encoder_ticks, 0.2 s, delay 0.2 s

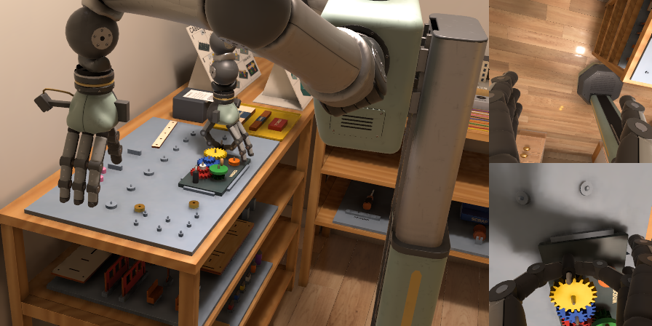R joints 89 68 -115 111 -66 -8 -38, 415 -374 45, -2 1 -100, -98 18 2, 10, tips 0 -17 128, 23 79 145, 0 11 130, -23 78 145. L joints 151 59 -142 114 -82 26 -137, 447 392 326, 0 0 -100, 0 -100 0, 126, tips 0 76 145, 23 -74 147, 0 -74 147, -23 -74 147. Torso joints 797. Base. Camera 48 1259 806, 16 -89 -43, -98 -21 6
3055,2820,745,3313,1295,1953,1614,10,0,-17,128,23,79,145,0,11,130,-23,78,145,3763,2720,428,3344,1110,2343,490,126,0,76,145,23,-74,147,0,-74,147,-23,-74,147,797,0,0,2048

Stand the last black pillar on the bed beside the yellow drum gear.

3045,2816,743,3305,1305,1949,1610,0,0,-13,126,23,79,145,0,4,126,-23,78,145,3762,2719,429,3344,1110,2343,491,126,0,76,145,23,-74,147,0,-74,147,-23,-74,147,797,0,0,2048
